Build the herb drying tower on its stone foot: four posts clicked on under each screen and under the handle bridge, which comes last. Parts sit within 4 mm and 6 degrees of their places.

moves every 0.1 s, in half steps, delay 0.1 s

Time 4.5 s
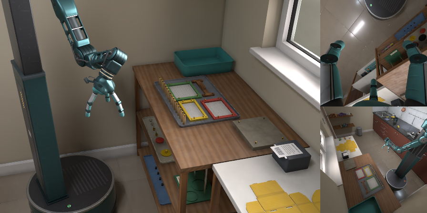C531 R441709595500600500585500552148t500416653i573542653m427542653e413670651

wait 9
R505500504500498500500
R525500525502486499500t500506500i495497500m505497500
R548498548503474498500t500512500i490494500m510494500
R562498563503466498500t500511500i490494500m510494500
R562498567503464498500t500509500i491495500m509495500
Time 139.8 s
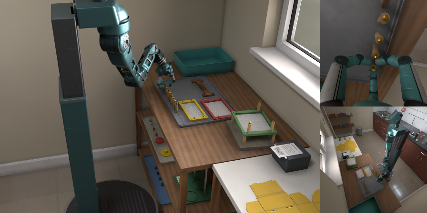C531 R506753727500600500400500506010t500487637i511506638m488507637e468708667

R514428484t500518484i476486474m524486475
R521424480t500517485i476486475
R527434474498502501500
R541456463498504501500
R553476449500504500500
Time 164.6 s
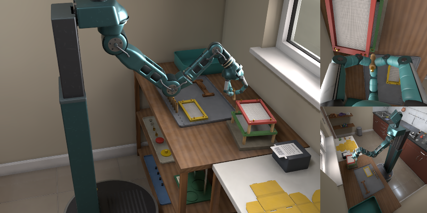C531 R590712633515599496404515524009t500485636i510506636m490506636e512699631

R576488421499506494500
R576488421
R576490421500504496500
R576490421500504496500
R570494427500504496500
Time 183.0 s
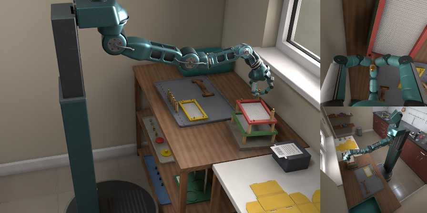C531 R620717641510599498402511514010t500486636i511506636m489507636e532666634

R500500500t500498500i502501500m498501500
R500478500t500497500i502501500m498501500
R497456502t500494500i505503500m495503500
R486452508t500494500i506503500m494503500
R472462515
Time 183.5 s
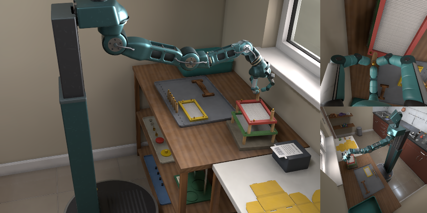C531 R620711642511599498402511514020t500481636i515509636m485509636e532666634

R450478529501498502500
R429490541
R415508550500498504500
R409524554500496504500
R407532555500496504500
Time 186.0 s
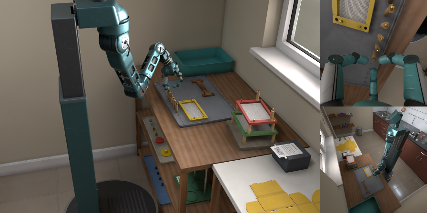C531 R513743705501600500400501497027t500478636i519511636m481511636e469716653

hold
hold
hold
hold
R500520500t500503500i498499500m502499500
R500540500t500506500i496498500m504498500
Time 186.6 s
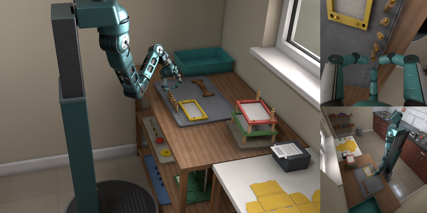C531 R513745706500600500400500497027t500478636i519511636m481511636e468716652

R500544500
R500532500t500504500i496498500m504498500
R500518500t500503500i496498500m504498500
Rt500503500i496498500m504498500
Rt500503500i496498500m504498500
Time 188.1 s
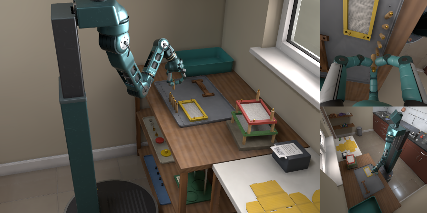C531 R521733696500600500400500501009t500488635i511506636m489506635e473715653

R571480417498514501500
R573480416500516500500
R571480417500516500500
R571478417499516498500
R573478416499516498500
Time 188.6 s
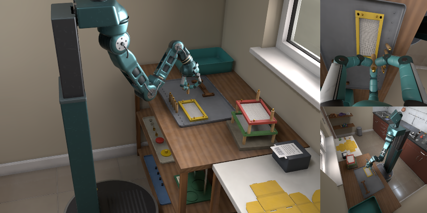C531 R539727674499600500401499514009t500488635i511506636m489506635e483714646

R573480416499518498500
R573480416500518500500
R571478417500520500500
R571478417499520498500
R571478417497518499500
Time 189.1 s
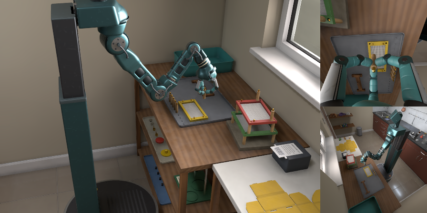C531 R558722651499600500405499530009t500488635i511506636m489506635e496710639

R573478416497518499500
R574478417499518498500
R571480417499518498500
R571480417500518500500
R571478417500518500500
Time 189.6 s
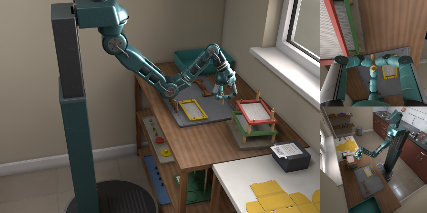C531 R577716629499600499411499546009t500488635i511506636m489506635e510701630

R571478417501516497500
R571478417501514497500
R573480416499514498500
R570480419499512498500
R560486430499510498500
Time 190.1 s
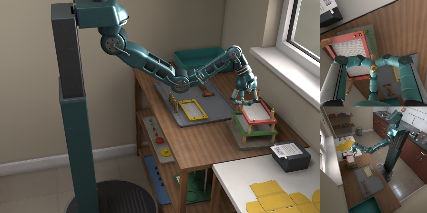C531 R595711606499600500418499558009t500488635i511506635m489506635e523687619

R549494442499508498500
R534506460
R523514476499502498500
R512512488
hold
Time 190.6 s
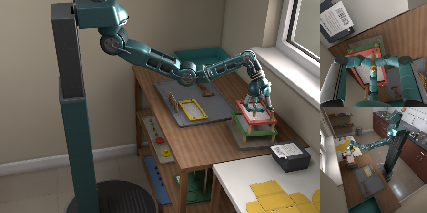C531 R605711594499600500421499562009t500488635i511506635m489506635e530675612

hold
R499500503499500498500
hold
hold
R500510500501500502500
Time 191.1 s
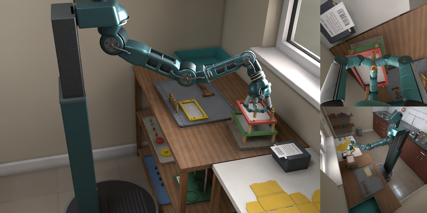C531 R606712594500600500421500562009t500488635i511506635m489506635e530675612

R500520500504500502500
R500524500
R500526500
R500528500
R500528500
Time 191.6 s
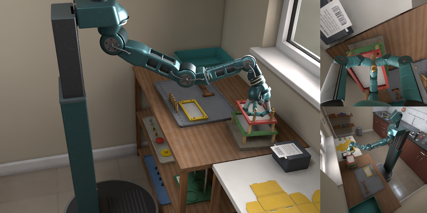C531 R606717594499600501421498562009t500488635i511506635m489506635e529676611

R498528501
R500534500t500516488
R500534500500500504500
R500530500t500517487i477487478
R501514502
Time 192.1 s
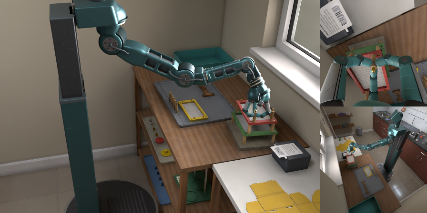C531 R606718594500600501421500562009t500488634i511507635m489507635e529676611

R500498500
R500494500
hold
hold
hold
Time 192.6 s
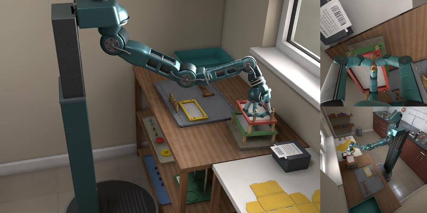C531 R606717594498600501421498562009t500488635i511506635m489506635e529676611

hold
hold
R500502500t500509494i487492490m513492490
Rt500500499i499500500m501500500
R498502501t500499500i501500500m499500500
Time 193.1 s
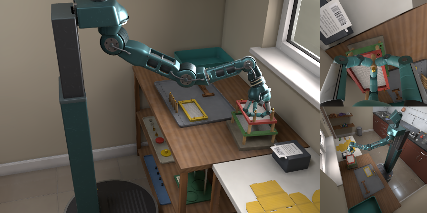C531 R606717594498600501421498562009t500488635i511506636m489506635e529676611

R500498500t500498500i501501500m499501500
R501476502t500498500i502501500m498501500
R498452504t500497500i502501500m498501500
R488448512500498500500t500492500i507504500m494504500
R475460525
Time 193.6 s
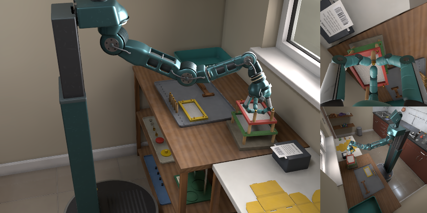C531 R605711595499600501421498562015t500484635i514508636m486508636e530674611

R458474547500494500500t500495501
R443486568500490500500i502501500
R433506579500488500500
R427522580499488503500
R427530580499486503500
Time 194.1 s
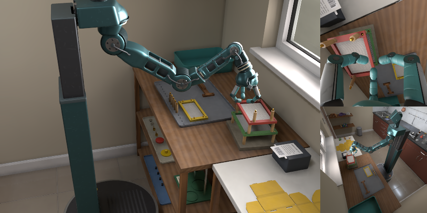C531 R592708610499600501417499556028t500478636i519511636m481511636e524685618

R427532580501484502500
R427532580501482502500
R429530579500482500500
R430530581500482500500
R430532581499482503500
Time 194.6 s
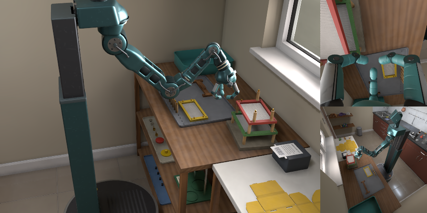C531 R573715631500600500409500542028t500478636i519511636m481511636e511701629

R430532581499482503500
R429530579500482500500
R429530579500480500500
R429530579501480502500
R428530582501480502500
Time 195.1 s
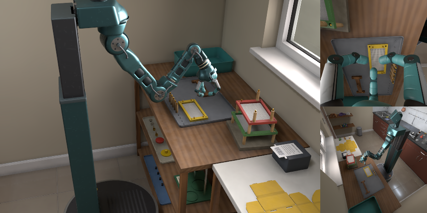C531 R555724653499600499403500526028t500478636i519511636m481511636e496710638

R430530581500482500500
R429530579500482500500
R429532579501482502500
R429530579501484502500
R430530581502486499500
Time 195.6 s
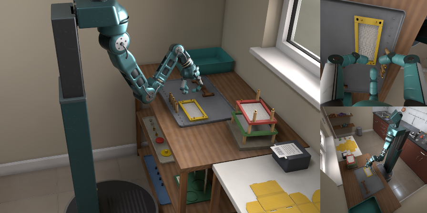C531 R536732674499600499400500510028t500478636i519511636m481511636e481716643

R430532581502486499500
R430532578500488500500
R439532568501490502500
R448530557501492502500
R464530541
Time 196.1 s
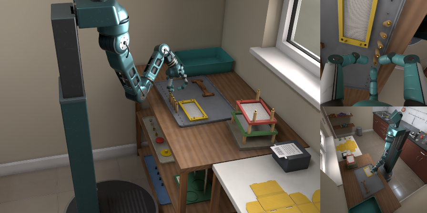C531 R519740694500600499400500499028t500478636i519511636m481511636e471718647

R478530525502498499500
R490520511
R497506502501498502500
hold
R502500499500500500500
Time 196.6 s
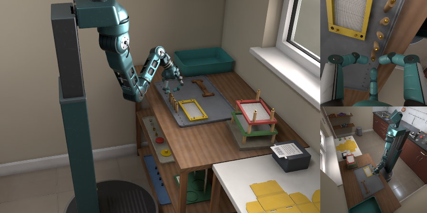C531 R514745699500600499400500497028t500478636i519511636m481511636e468718648

hold
hold
R500520500t500504500i498499500m502499500
R499540498t500506500i496498500m504498500
R499542498
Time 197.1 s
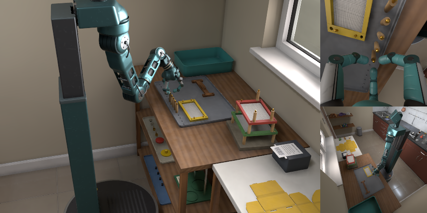C531 R515748699500600499400500497026t500480637i519511636m482511636e468718647

R500532500t500504500i496498500m504498500
R500518500t500504500i496498500m504498500
Ri496498500m504498500
Rt500504500i496498500m504498500
R500498500t500504500i496498500m504498500
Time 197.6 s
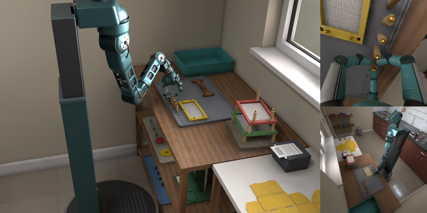C531 R514753699500600499400500497013t500486637i513508636m487507636e466720645

R500486500t500503498i496498497m504498497
R500472500t500510492i486492488m514492488
R509446495t500516485i478487478m522487478
R517426490500502500500t500518484i477486476m524486476
R526422484t500517485
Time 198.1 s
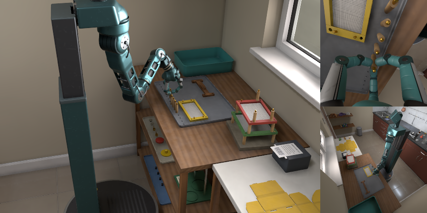C531 R516745698500600500400500497009t500489636i511507635m489506636e468719647

R531434478498502501500
R551452464498506501500
R570466453500508500500
R583472444500510500500
R587470439500512500500
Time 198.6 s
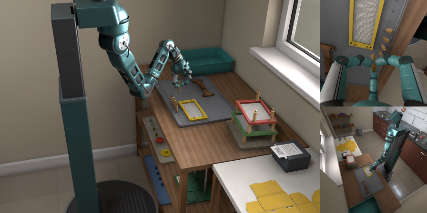C531 R528731689500600500400500502009t500489636i511507635m489506636e477715650

R591470437500514500500
R589470438500516500500
R590472440499516498500
R589470438499516498500
R589470438499516498500
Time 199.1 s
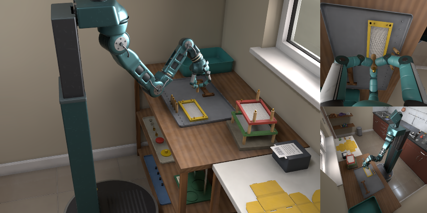C531 R552724673499600500401500515009t500489636i511507635m489506636e492709648

R589470438499516498500
R590470440499516498500
R590470440500516500500
R589470438502514499500
R587470439501514497500
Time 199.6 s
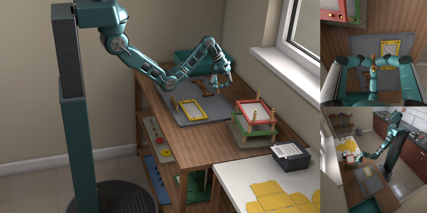C531 R575716656499600500404499529009t500489636i511507635m489506636e509699643

R587472439499512498500
R583476444499510498500
R570484453499508498500
R552492463501506497500
R533504477
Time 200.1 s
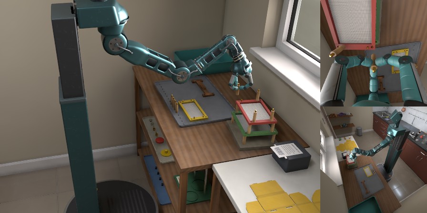C531 R596710642499600499408499538009t500489636i511507635m489506636e523684636

R520512487
hold
R502504499
hold
hold
